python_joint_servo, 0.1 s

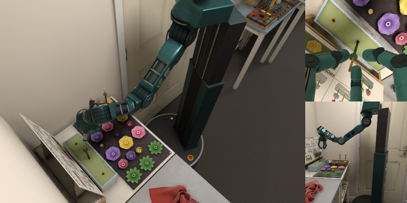R joints -30 47 78 -47 -106 -116, 591 189 250, 13 -3 -99, -59 80 -10, 24, tips 0 -21 152, 18 10 151, -17 10 151. Torso joints 732. Base. Camera 535 765 1249, -23 -53 -81, -94 34 5
arm.servo_j([-0.521, 0.814, 1.364, -0.825, -1.849, -2.033])
arm.gripper.move(0.024)
arm.move_thumb(0.000, -0.021, 0.152)
arm.move_index(0.018, 0.010, 0.151)
arm.move_middle(-0.017, 0.010, 0.151)
torso.move(0.732)
base.move(0.000, 0.000, 0.000)

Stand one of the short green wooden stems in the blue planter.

arm.servo_j([-0.462, 0.726, 1.491, -0.889, -1.924, -2.025])
arm.gripper.move(0.029)
arm.move_thumb(0.000, -0.023, 0.152)
arm.move_index(0.020, 0.011, 0.152)
arm.move_middle(-0.020, 0.012, 0.152)
